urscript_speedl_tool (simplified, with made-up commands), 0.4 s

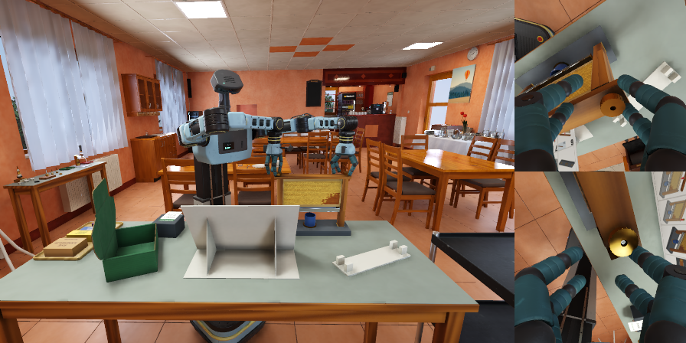R 76 285 1162, -1 100 -1, -40 -1 -92, 47, tips 18 -26 131, 19 37 132, -19 25 131, -19 -25 131. L 400 285 1133, 0 100 1, 85 0 -52, 35, tips 19 26 131, 19 -26 131, -19 -40 132, -19 32 132. Base. Camera 590, 0 24 97, 100 2 0

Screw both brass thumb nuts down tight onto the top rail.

right: speedl(in_tool([0.006, 0.044, -0.003, 0.00, 0.02, -2.19]), a=5)
right: rq_move(193)
right: set_thumb([0.000, 0.000, 0.000])
right: set_index([0.000, -0.026, -0.005])
right: set_middle([0.000, 0.000, 0.000])
right: set_ring([0.000, 0.000, 0.000])
left: speedl(in_tool([0.010, 0.028, -0.006, -0.01, 0.00, -2.19]), a=5)
left: rq_move(176)
left: set_thumb([0.000, 0.000, 0.000])
left: set_index([0.000, 0.000, 0.000])
left: set_middle([0.000, 0.024, -0.007])
left: set_ring([0.000, -0.007, -0.002])
set_base([-0.001, -0.001, -0.004])
